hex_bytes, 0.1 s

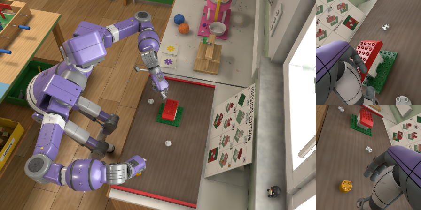R -94 1160 475, 0 100 0, 63 0 78, 44, tips 15 17 124, 24 76 125, 6 76 125, -10 40 66. L 13 1200 920, 0 100 -2, -59 2 81, 18, tips 17 -23 107, 17 -69 108, 6 -44 75, -10 -40 66. Base. Camera 1290, 0 81 58, 100 0 0

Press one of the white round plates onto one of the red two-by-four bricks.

80080080080080080089E80080080080080080080080080080080080083F8528477EE7FF8F5D517FF7EE7FF800800800800800800800800800800800800
